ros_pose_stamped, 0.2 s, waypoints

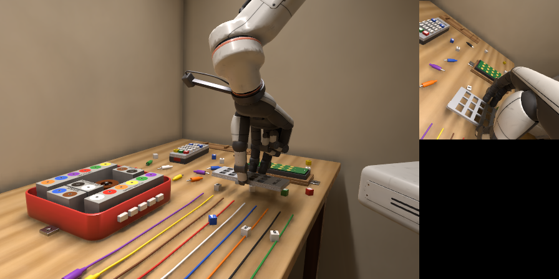R 358 319 63, 0 -1 -100, 61 -79 1, 54, tips 21 25 176, 34 100 178, 9 101 178, -14 59 82, -31 59 74. Base. Camera -249 635 281, 92 -32 -21, -32 -95 3
pose: {position: {x: 0.3580, y: 0.3193, z: 0.0631}, orientation: {x: 0.947, y: 0.322, z: 0.000, w: 0.004}}
gripper: {position: 0.0537}
thumb: {thumb_x: 0.0212, thumb_y: 0.0254, thumb_z: 0.1762}
index: {index_x: 0.0341, index_y: 0.1002, index_z: 0.1779}
middle: {middle_x: 0.0094, middle_y: 0.1005, middle_z: 0.1778}
ring: {ring_x: -0.0141, ring_y: 0.0594, ring_z: 0.0818}
little: {little_x: -0.0307, little_y: 0.0585, little_z: 0.0741}
base: {forward: 0.0000, left: 0.0000, turn_left: 0.000}

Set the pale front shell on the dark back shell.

pose: {position: {x: 0.4355, y: 0.2225, z: 0.0636}, orientation: {x: 0.950, y: 0.313, z: 0.006, w: 0.009}}
gripper: {position: 0.0388}
thumb: {thumb_x: 0.0218, thumb_y: 0.0325, thumb_z: 0.1754}
index: {index_x: 0.0335, index_y: 0.0982, index_z: 0.1779}
middle: {middle_x: 0.0092, middle_y: 0.0971, middle_z: 0.1769}
ring: {ring_x: -0.0142, ring_y: 0.0597, ring_z: 0.0817}
little: {little_x: -0.0302, little_y: 0.0586, little_z: 0.0740}
base: {forward: -0.0002, left: 0.0001, turn_left: 0.000}
